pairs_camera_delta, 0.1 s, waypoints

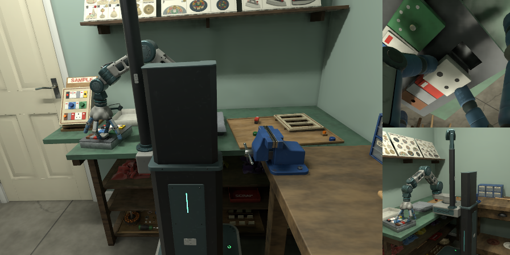R -463 35 1262, -8 92 39, -23 36 -90, 38, tips 0 -28 156, 98 0 156, 0 29 156, -100 0 155. Base. Camera 539, -6 -93 -37

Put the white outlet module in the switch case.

position x=+0 y=+6 z=+2 rotation rx=+0.9 ry=+0.1 rz=-0.2 grip=-15 thumb thumb_x=+0 thumb_y=+23 thumb_z=-11 index index_x=+0 index_y=+0 index_z=+0 middle middle_x=+0 middle_y=-39 middle_z=-24 ring ring_x=+1 ring_y=+0 ring_z=+0 | base forward=+0 left=+0 turn_left=+0.0
